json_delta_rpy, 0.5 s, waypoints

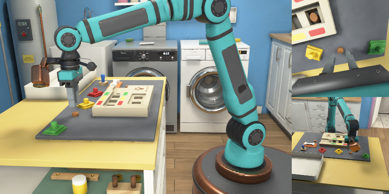R 759 290 66, 0 0 -100, 4 100 0, 34. Camera 434 1238 385, 7 -95 -30, -100 -6 -3

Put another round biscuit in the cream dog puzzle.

{"arm": {"position": {"x": 0.2, "y": 0.1, "z": -35.7}}}
